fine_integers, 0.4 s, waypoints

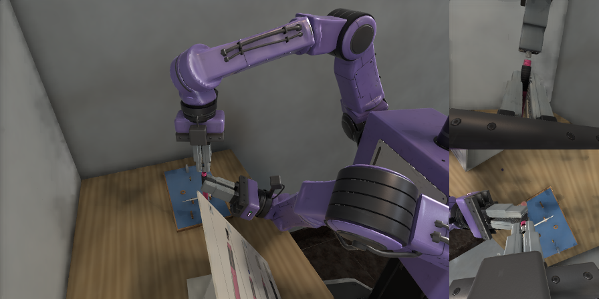R 534 -96 229, -1 0 -100, 99 -15 -1, 6. L 526 -95 172, 90 -14 42, -15 -99 0, 12. Base. Camera 536 384 585, -9 -83 -55, -99 11 -1
53415,-9607,22863,-23825,-20442,80,650,52649,-9509,17178,16207,-1257,25378,1201,0,0,0

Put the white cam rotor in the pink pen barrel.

53433,-9615,21958,-23829,-20446,63,0,52653,-9517,17172,16208,-1258,25378,46,25,0,1
